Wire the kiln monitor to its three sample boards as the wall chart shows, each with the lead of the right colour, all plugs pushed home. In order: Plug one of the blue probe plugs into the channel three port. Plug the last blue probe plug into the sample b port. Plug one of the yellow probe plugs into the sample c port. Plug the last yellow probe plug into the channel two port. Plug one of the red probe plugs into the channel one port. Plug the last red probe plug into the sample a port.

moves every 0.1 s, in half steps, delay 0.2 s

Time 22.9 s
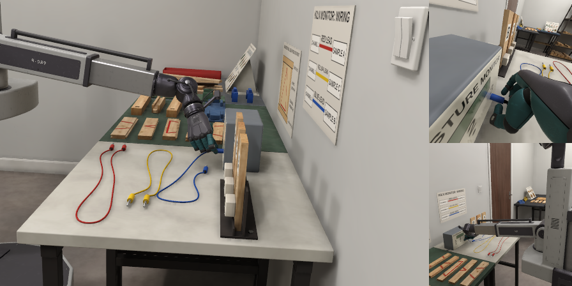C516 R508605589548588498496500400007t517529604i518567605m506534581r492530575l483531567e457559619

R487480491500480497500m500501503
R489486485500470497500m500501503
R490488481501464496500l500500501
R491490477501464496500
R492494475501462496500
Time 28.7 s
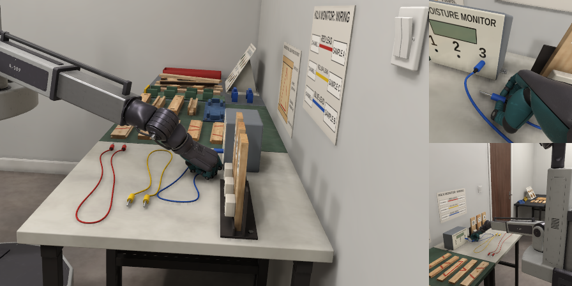C516 R499616573504588548600500491000t519535603i519559603m507535583r492530576l483532567e448569559

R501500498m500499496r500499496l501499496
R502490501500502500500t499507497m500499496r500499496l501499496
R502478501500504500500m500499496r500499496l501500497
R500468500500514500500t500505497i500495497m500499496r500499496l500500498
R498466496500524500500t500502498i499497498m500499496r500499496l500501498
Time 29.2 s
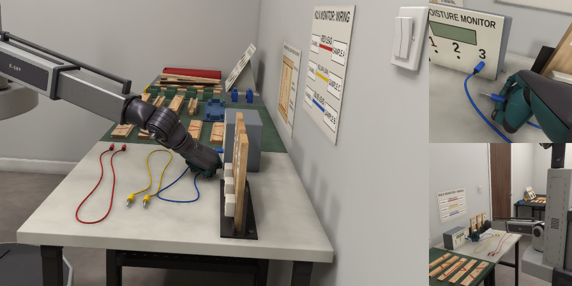C516 R500615573504588548600500490000t518536604i520559604m507533577r492529571l484530561e448568560

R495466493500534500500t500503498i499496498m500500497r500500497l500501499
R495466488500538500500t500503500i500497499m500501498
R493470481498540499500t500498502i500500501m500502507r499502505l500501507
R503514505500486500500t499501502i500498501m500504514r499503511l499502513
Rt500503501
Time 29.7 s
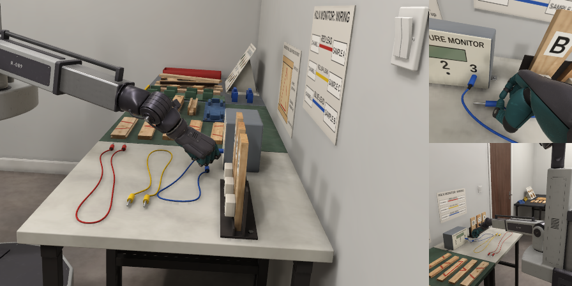C516 R499606571516588545594500465000t518540602i520554602m507532572r492528567l484531558e442560565

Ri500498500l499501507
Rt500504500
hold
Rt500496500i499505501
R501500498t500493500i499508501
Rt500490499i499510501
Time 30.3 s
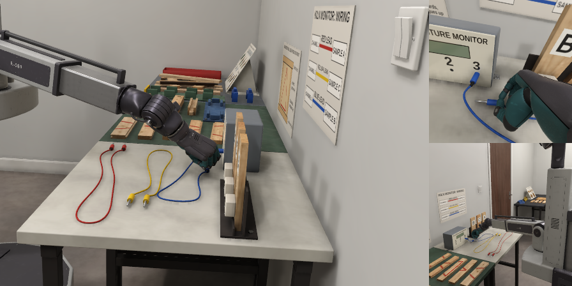C516 R499608572512588547597500474000t517542605i520554603m507536586r491531579l482532570e444562564

Rt500491500i499508501
hold
hold
Rt500499500
hold
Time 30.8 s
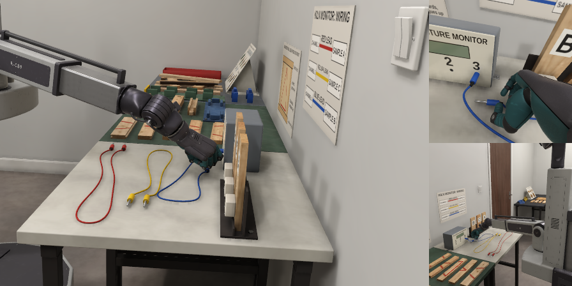C516 R499608572512588547597500474005t517531604i518565605m507536586r491531579l482532570e444562564

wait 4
R500492500
R500478500
R500468500
R501464498
R501464498
R501464498
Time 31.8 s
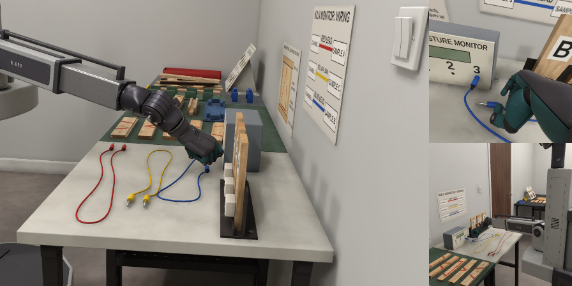C516 R499605572512588547597500474006t517530604i518565605m507536586r491531579l482532570e444558564

R500472500
hold
hold
hold
R502504491504490498500
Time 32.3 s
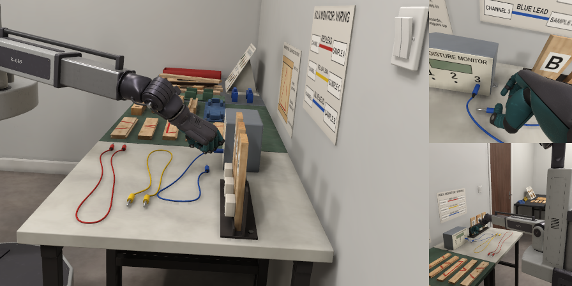C516 R499597572512588547597500474006t517530604i518565605m507536586r491531579l482532570e443552564

R504508483507482498500
R506514474511476499500
R508516472513472500500
R507516470514470499500
R507514470514470499500
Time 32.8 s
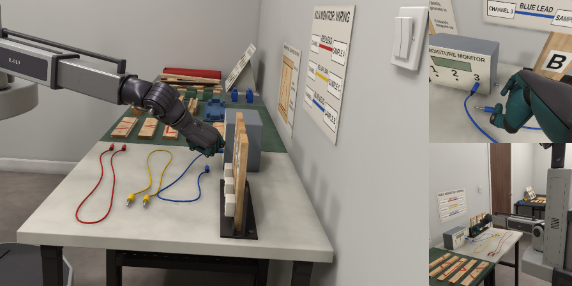C516 R500599570508585552599500485006t517530604i518565605m507536586r491531579l482532570e446555557

R508514472511472499500
R507512480510478501500
R503506487507486501500
hold
R500500500500500500500
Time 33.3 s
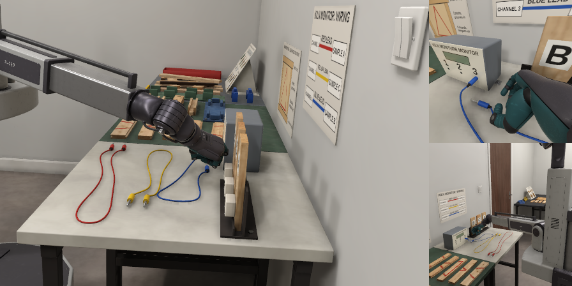C516 R501602563494579561600500510006t517530604i518565605m507536586r491531579l482532570e456561541

hold
hold
R501508514494502500500
R501518530490506499500
R498530546483508499500
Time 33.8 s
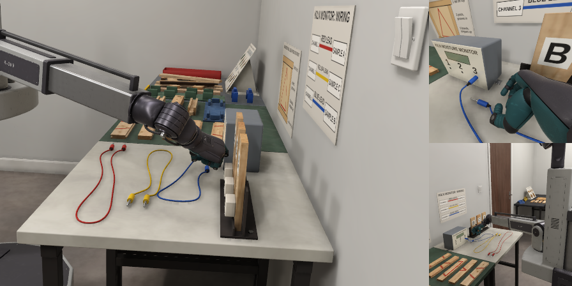C516 R501602563493579561599500512006t517530604i518565605m507536586r491531579l482532570e457561539

R499538551481510497500
R498542546483508499500
R498542533487506500500
R501534517
R502526507497502500500
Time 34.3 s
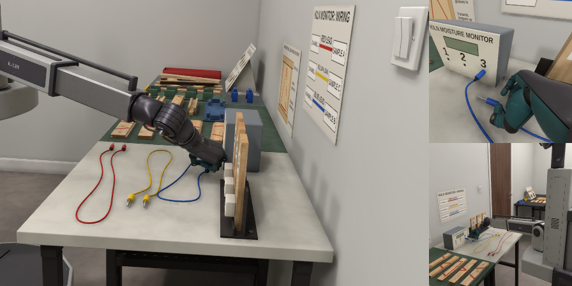C516 R501611573497586551600500505006t517530604i518565605m507536586r491531579l482532570e453565554

R502514501
hold
R500504500
Ri499501501
Rt500501500i500499500
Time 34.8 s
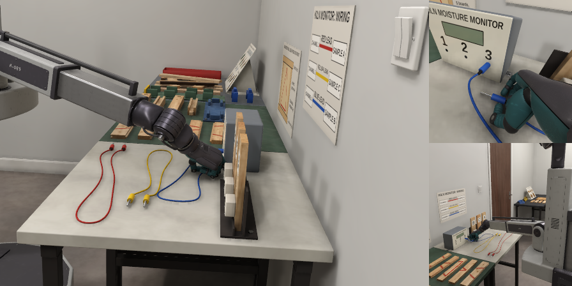C516 R501616575498588548600500503006t517530604i518565605m507536586r491531579l482532570e453568558

Rt500505500i500496500
R500506500
Ri501496500
Ri501496500
Rt499502500i500496499
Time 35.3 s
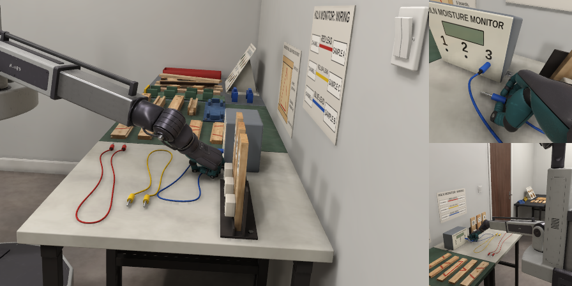C516 R501616575498588548600500503000t518534604i518562604m507536586r491531579l482532570e453568558

Rt500499500i500499500r500500499
R500506500t500502498i501497498m500499497r500499496l501500498
Rt500505497i501494496m500498496l502499496
Ri501494497m500498496r500499496
Rt500507498i501492497m500498496r500499496l502499496
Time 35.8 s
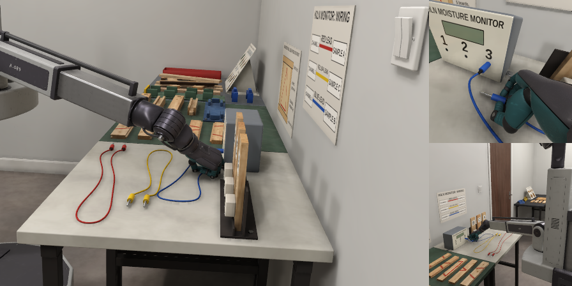C516 R501616575498588548600500503000t519534603i519559603m507536585r491531577l482532569e453569558

Rm500498496r500499496l501499496
Rm500499496r500499496l501499496
R501500498m500499496r500499496l501499496
R501490498m500499496r500499496l501500497
R503478500500504500500m500499496r500499496
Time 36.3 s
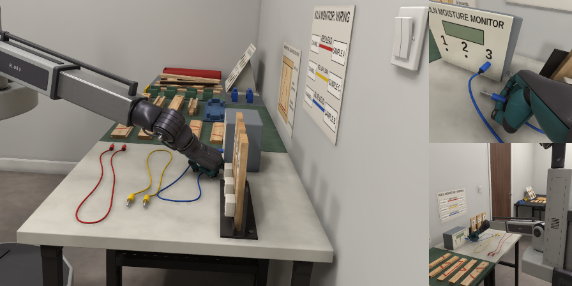C516 R501616575498588548600500503000t519536603i519559604m507533579r492529572l484530562e453569558

R500470500500514500500t499504497i501495497m500499496r500499496l500501498
R497468497500524500500t499502498i500497498m500500497r500499496
R495468493500532500500i501497498r500500497
R495468488500538500500i501495497m500501499l500501501
R493470481500540500500m500501500
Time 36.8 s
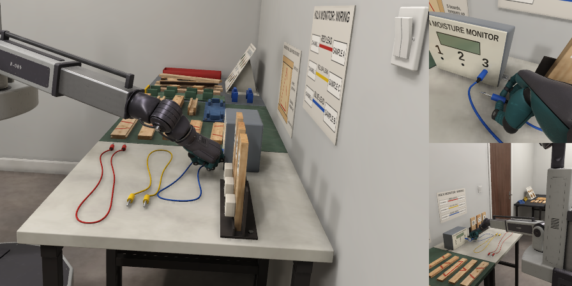C516 R501610575504588548600501491000t518536604i519560604m507532573r492528567l483530558e450564560

R489474475498540499500t500503498m500501500r500501498
R489480473498538499500i501494497m500500499l501500500
R488486471499538502500t500504497i501493496m500500498r500500497l501500499
R487490468499540502500t501505497i502492496r500500497
R486492467499540502500t501506496i502492495
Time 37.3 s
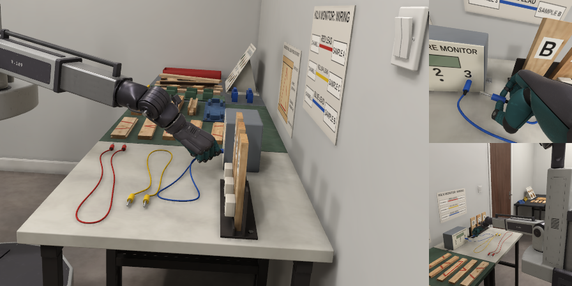C516 R499603569520588544590500457000t518536604i519560604m507533572r492529566l483531558e441557566

R486496467498538499500m500500499
R486500467497540500500
R486504467499540502500i501492496
R487504466499540502500
R487504466499540502500
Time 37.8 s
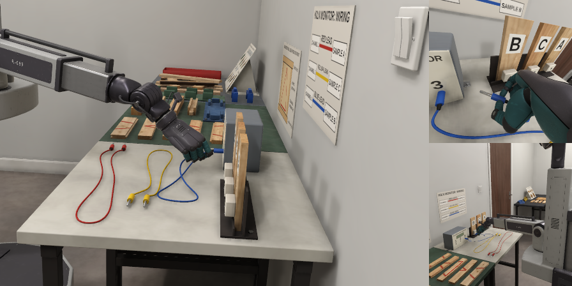C516 R495601560534588533570500428000t519536604i520559604m507533570r492529565l483531557e435556571

R489504467499540502500
R489504467499540502500
R490504465499540502500
R493506465499540502500
R497508466500540503500
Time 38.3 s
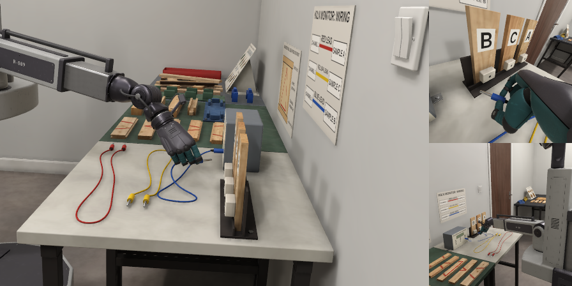C516 R492602551543588519540500408000t519536604i519559604m507533570r492529565l483531557e434556575

R509510471500538503500
R518512476499538502500
R523512485499530502500
R522508495499520502500
R514504499499512502500t500505497i501493497
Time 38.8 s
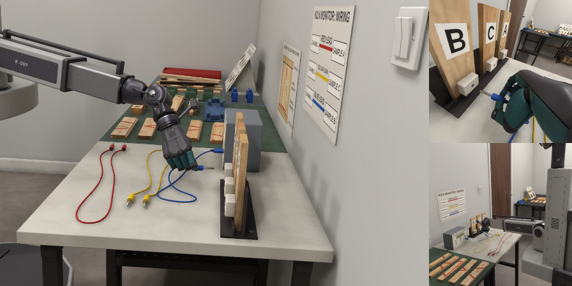C516 R494604543547588504507501400000t519536604i519559604m507533570r492529565l483531557e441557577

Rt499502498i500496498
R500502500i500497498m500500501l500500501
Rm500500502r499501499l500500502
Rm500500503r499501500
Rt500501499l501500503
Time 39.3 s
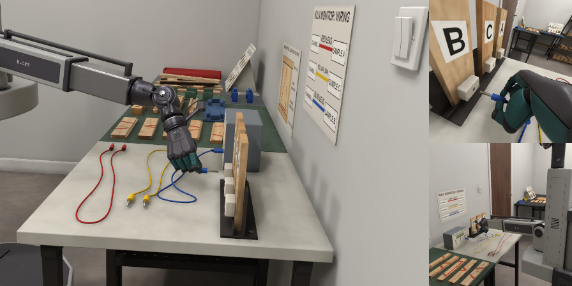C516 R496605542546589500500500400000t518536604i519560604m507533570r492529565l483531557e447558579

R504500501
R512500502501502498500
R517500501500504497500
R518500500500502497500
R517500499
R514500499
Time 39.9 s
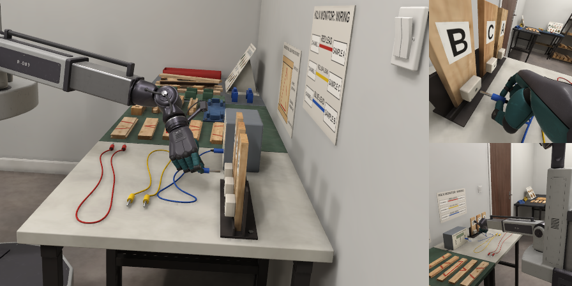C516 R498605543547588500499500400000t518536604i519560604m507533573r492529566l483531559e449559579

R510500498
R504500498
hold
hold
R506500500t500503498i501495498m500500501r500500499
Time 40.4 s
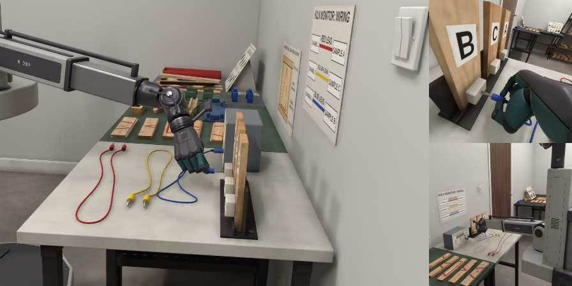C516 R501605543548588500499500400000t518536604i519560604m507533573r492529566l483531559e451559579

R511500499t500506496i501492496
R513500500t501508496i502490495m500500499r500500497l501500500
R511500499t501509495i502490494m500500498
R508500499m500500497l500500499
R508502499t501511493i501488493r500500497
R510502501t502513492i502487492
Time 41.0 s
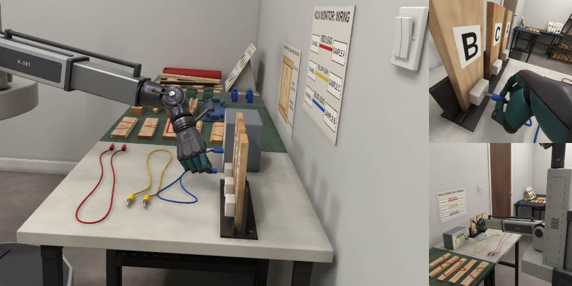C516 R503605543547588500498500400000t518536604i520559604m507533572r492529566l483531558e453559579

R510500501t502515490i500486490l501500500
R510500501t502518488i497484489
R511502499t504519487i501483488m500500499
R511502499t505520486
R514504499i503483488
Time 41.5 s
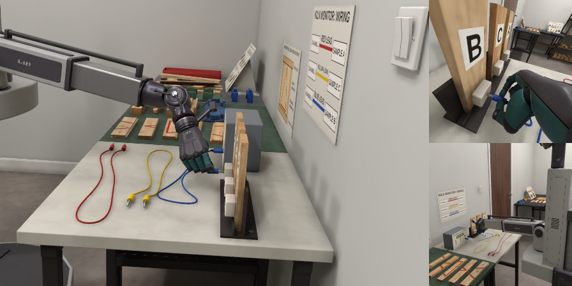C516 R504605543548588500498500400000t517536604i520558603m507533571r492529564l483531557e455559579

R517504499t505520485
R520504498
R523504498
R524504499
R521504500
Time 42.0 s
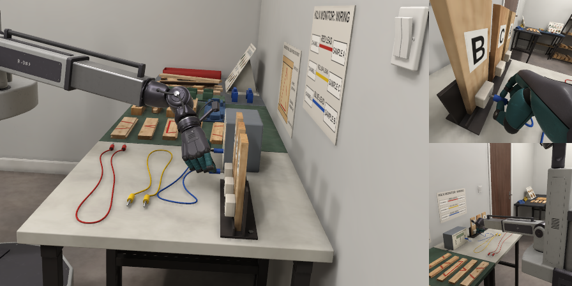C516 R506605543548588499498500400000t515537604i519558603m507533570r492529564l483531557e457559579

R520504498
hold
Rt504519487i504482487
hold
hold
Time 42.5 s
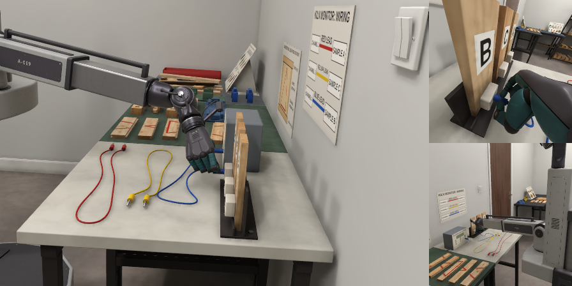C516 R509604543548588499498500400000t515537604i519558603m507533570r492529564l483531557e459559579

R506506500
R500504500
R497504500
R494504500
hold
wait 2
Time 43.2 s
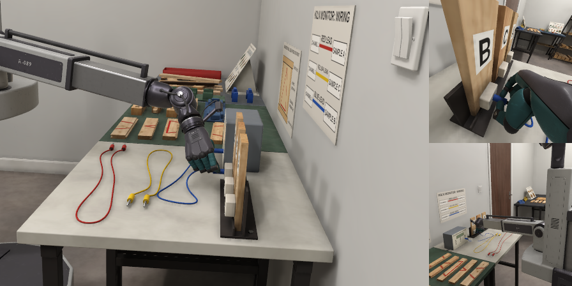C516 R508605543548588500499500400000t516537604i519558603m507533570r492529564l483531557e458558579

R500500500
hold
hold
hold
R500500500
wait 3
Rt503514491i503487491
R497502500t501504498i501496498r500500499
R496504499t500499500i500501500r500500499l500500499
Rr499500500l499500500
Rt500499500i500501500r499500500l500500501
Rt500499500r500500501l501500501
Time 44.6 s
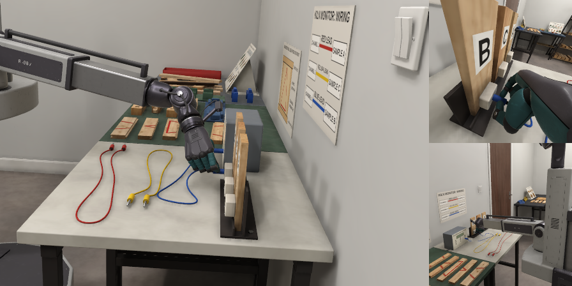C516 R508604543548588500499500400000t517536605i519558603m507533570r492529564l483531557e458558579

Rt499496501i499503501r501500500l501500500
R500502500t499492500i499508502m500501506r500500503l501500504
Rt500493500i498508502m499502509r500499506l500501505
Rt501498499i499505501m499502509r499501509l500501510
Ri499500500m499503508r499502507l500501506
Ri500499500m500502505r499502505
